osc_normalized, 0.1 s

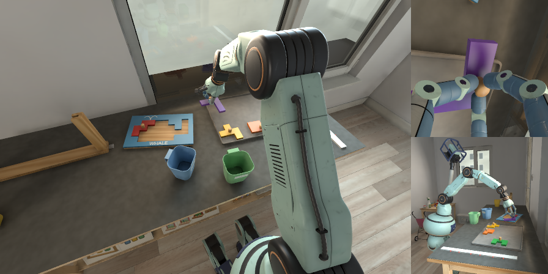R 636 -134 105, 39 2 -92, 83 -43 35, 11, tips 0 -10 145, 12 7 145, -16 8 146. Base. Camera 50 177 636, 56 -27 -79, -44 -90 0

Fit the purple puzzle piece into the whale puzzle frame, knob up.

[-0.016, 0.061, 0.000, 0.000, 0.008, -0.159, 1.00, 0.000, 0.000, 0.000, 0.000, 0.000, 0.000, 0.000, 0.000, 0.000, 0.000, 0.000, 0.000]
